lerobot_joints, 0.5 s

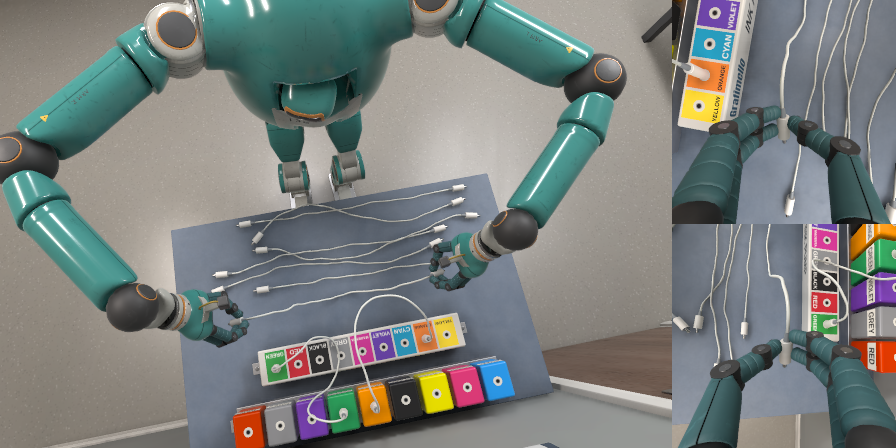R joints 90 78 -70 93 114 -64 24, 554 -238 157, 13 45 -89, 98 7 18, 7, tips 0 -10 145, 12 13 146, -12 14 147. L joints 86 73 -71 99 102 -59 48, 530 193 94, 11 -40 -91, -99 -12 -7, 7, tips 0 12 145, 12 -11 146, -12 -13 147. Torso joints 437. Base. Camera 618 -48 992, -26 5 -97, 18 98 0
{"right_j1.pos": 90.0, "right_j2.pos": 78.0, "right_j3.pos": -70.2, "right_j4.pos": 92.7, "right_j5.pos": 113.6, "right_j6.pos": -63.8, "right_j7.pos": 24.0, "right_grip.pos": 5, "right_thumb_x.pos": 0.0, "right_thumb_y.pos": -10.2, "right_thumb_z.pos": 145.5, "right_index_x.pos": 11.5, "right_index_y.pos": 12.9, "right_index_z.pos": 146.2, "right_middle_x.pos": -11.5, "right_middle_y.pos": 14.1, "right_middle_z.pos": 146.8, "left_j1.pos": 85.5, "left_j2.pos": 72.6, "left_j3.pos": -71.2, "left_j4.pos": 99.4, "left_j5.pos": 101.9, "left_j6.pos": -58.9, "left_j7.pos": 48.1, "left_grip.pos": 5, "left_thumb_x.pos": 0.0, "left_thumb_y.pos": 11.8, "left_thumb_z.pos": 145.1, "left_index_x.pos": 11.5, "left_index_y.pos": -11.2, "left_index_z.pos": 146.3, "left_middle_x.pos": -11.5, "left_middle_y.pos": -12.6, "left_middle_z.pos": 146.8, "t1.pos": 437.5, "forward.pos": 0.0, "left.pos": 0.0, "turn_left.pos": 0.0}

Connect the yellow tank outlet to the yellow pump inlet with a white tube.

{"right_j1.pos": 86.0, "right_j2.pos": 70.4, "right_j3.pos": -61.5, "right_j4.pos": 87.0, "right_j5.pos": 122.8, "right_j6.pos": -52.2, "right_j7.pos": 21.7, "right_grip.pos": 0, "right_thumb_x.pos": 0.0, "right_thumb_y.pos": 8.1, "right_thumb_z.pos": 136.9, "right_index_x.pos": 11.5, "right_index_y.pos": 0.2, "right_index_z.pos": 141.3, "right_middle_x.pos": -11.5, "right_middle_y.pos": -1.0, "right_middle_z.pos": 140.8, "left_j1.pos": 77.8, "left_j2.pos": 79.5, "left_j3.pos": -63.9, "left_j4.pos": 101.0, "left_j5.pos": 114.2, "left_j6.pos": -46.6, "left_j7.pos": 48.9, "left_grip.pos": 0, "left_thumb_x.pos": 0.0, "left_thumb_y.pos": -6.4, "left_thumb_z.pos": 135.7, "left_index_x.pos": 11.5, "left_index_y.pos": 1.6, "left_index_z.pos": 141.1, "left_middle_x.pos": -11.5, "left_middle_y.pos": 2.4, "left_middle_z.pos": 140.9, "t1.pos": 437.2, "forward.pos": -0.2, "left.pos": -0.1, "turn_left.pos": 0.0}
